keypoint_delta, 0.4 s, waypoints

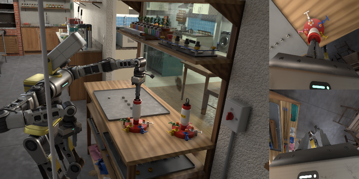R -289 695 1008, 0 100 0, -63 0 -78, 37. L 48 547 1402, -1 100 0, -41 0 -91, 5. Base. Camera 796, 2 35 94, 100 -5 0

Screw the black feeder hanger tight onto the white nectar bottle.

L500505500496500509504500491 B500500500
